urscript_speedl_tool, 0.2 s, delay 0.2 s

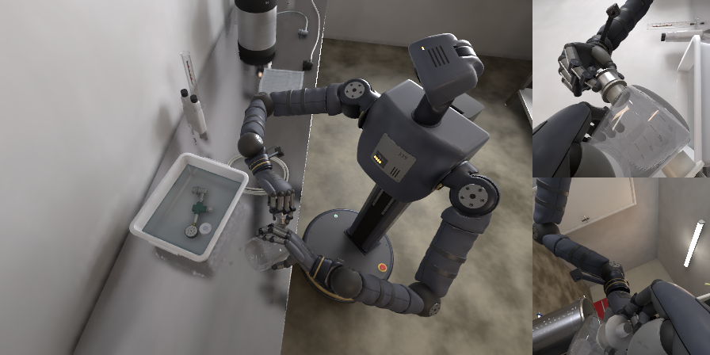R 48 754 369, 3 71 -70, 69 -52 -50, 16, tips 15 25 124, 16 67 125, 6 44 69, -10 41 61, -21 40 55. L 5 785 289, -91 41 0, 22 50 -84, 72, tips 17 -3 124, 22 -89 125, 4 -91 125, -12 -92 121, -27 -90 109. Camera 1945, 1 83 55, 100 -1 0

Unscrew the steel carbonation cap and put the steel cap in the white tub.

speedl(in_tool([0.003, 0.002, -0.002, 0.01, -0.04, -1.96]), a=5) # right
rq_move(253) # right
set_thumb([0.000, 0.000, 0.000]) # right
set_index([0.000, 0.000, 0.000]) # right
set_middle([0.000, 0.000, -0.012]) # right
set_ring([0.000, 0.002, -0.007]) # right
set_little([-0.002, 0.005, -0.006]) # right
speedl(in_tool([0.022, -0.010, 0.028, 0.09, 0.62, 0.22]), a=5) # left
rq_move(102) # left
set_thumb([0.000, 0.000, 0.000]) # left
set_index([0.000, 0.000, 0.000]) # left
set_middle([0.000, 0.000, 0.000]) # left
set_ring([0.000, 0.000, 0.000]) # left
set_little([0.000, 0.000, 0.000]) # left
